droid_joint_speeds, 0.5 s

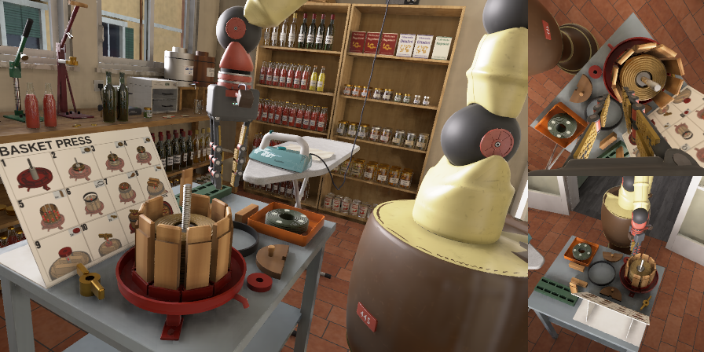R joints 24 -3 34 102 0 46 64, 465 -188 248, 1 0 -100, 100 4 1, 26. Torso joints 255. Base. Camera 644 467 460, -36 -89 -29, -93 34 11

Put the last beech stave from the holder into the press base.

[0.41, 0.33, -0.07, -0.35, 0.01, 0.09, -1.84, 0.80, 0.000, 0.000, 0.000, 0.000]
